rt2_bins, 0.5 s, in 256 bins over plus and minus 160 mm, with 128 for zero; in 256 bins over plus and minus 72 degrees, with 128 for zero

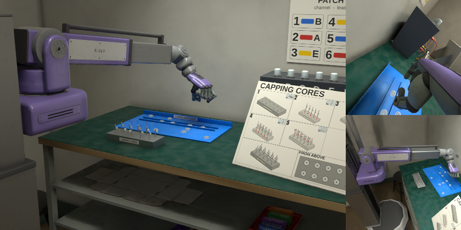R 782 -113 909, 0 0 -100, 13 -99 0, 11, tips 17 27 104, 18 69 105, 6 36 86, -8 32 78, -18 32 70. Base. Camera -752 -1071 1341, 78 57 -26, 59 -81 0

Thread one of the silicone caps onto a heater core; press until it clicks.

0 128 128 129 128 127 128 226 128 128 128 128 128 128 128 128 128 128 128 128 128 128 128 110 156 128
